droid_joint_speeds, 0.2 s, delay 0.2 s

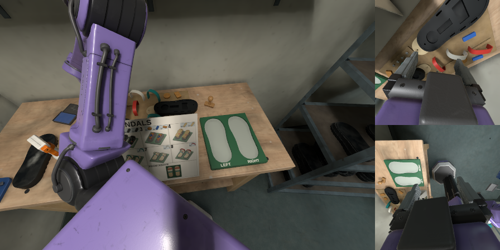R joints 156 50 57 97 80 136 -151, 420 -260 449, 0 0 -100, -62 -78 0, 94. L joints 138 4 -68 118 69 -59 88, 271 581 170, 6 5 -100, 14 99 6, 94. Torso joints 824. Base. Head 34 55. Camera 110 40 649, 47 32 -82, 56 -83 0

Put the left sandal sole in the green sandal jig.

[0.00, -0.01, 0.00, -0.01, 0.00, 0.01, -0.01, 0.00, -0.06, 0.14, -0.08, 0.01, 0.13, 0.02, 0.47, 0.00, -0.003, 0.000, 0.000, 0.00, 0.00, 0.00]
